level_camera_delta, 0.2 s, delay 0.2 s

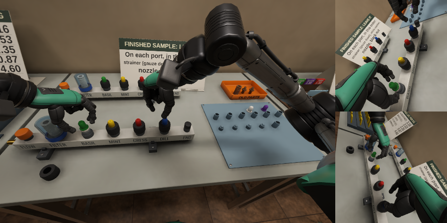R -13 241 252, 0 100 0, -81 0 59, 13, tips 15 27 125, 15 67 125, 7 43 74, -10 40 66, -22 39 60. L -240 305 252, 1 100 0, -63 1 -78, 37, tips 15 -21 124, 24 -73 125, 6 -73 125, -10 -40 64, -22 -39 57. Base. Head -19 36. Camera 407, 3 69 72, 100 -5 0

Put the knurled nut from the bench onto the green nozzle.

Rt500500500i500500500m500500500r500500500l500500500 L499480499500500500501t500500500i500500500m500500500r500500502l500499502 B500500500
